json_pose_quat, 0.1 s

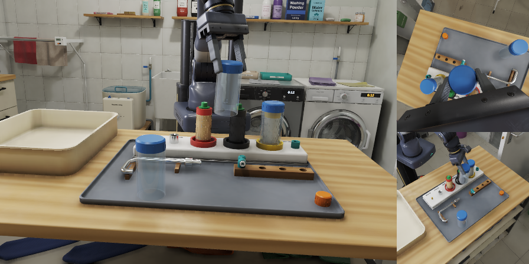R 649 -95 255, 36 13 -92, 32 -95 0, 57. Camera 1370 -334 318, -93 22 -28, 22 98 3
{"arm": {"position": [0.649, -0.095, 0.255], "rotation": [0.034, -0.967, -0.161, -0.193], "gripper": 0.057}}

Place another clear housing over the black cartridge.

{"arm": {"position": [0.611, -0.066, 0.274], "rotation": [0.063, -0.938, -0.272, -0.203], "gripper": 0.047}}
